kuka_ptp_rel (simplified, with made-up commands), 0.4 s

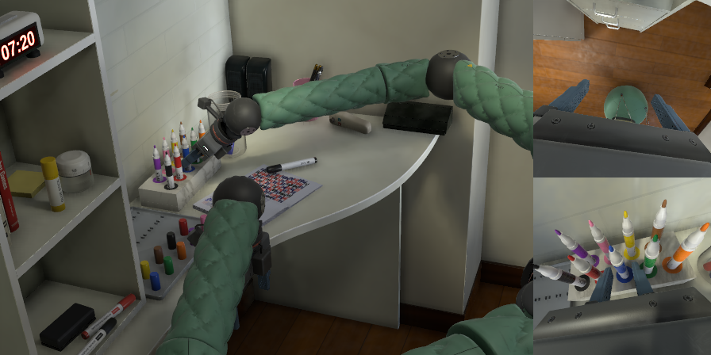R joints 91 47 -94 87 53 -49 52, 1041 -306 832, 76 5 -64, 6 -100 0, 34. L joints 89 53 -79 126 95 -98 74, 613 187 866, 0 0 -100, 0 -100 0, 110. Torso joints 457. Base. Camera 9 1191 1768, 42 -77 -49, -89 -45 -7

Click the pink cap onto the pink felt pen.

R: PTP_REL {A1 0.14, A2 0.40, A3 0.10, A4 0.64, A5 -0.01, A6 -0.30, A7 0.09}
